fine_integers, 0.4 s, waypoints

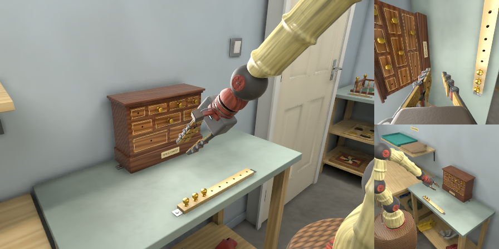R 477 207 147, 60 27 -76, -73 -22 -65, 30. Base. Camera -142 471 462, 86 -36 -35, -39 -92 0
47697,20665,14733,-20204,14441,-4605,3040,0,0,0

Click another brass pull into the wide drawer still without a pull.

41388,19567,9765,-23602,17200,-1682,3040,3,-2,0
